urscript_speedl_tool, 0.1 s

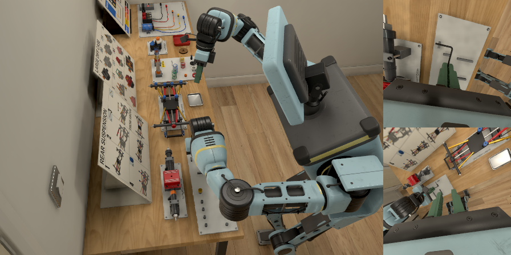R 27 843 1052, -18 95 -24, 17 27 95, 22. L 37 1089 851, 1 99 10, 99 -2 12, 2. Base. Camera 1147, 0 73 68, 100 0 0

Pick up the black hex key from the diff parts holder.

speedl(in_tool([0.000, 0.000, 0.000, 0.00, 0.00, 0.00]), a=5) # right
rq_move(204) # right
speedl(in_tool([0.073, 0.017, -0.129, -0.22, 1.05, 0.18]), a=5) # left
rq_move(254) # left
set_base([0.000, 0.000, 0.00])
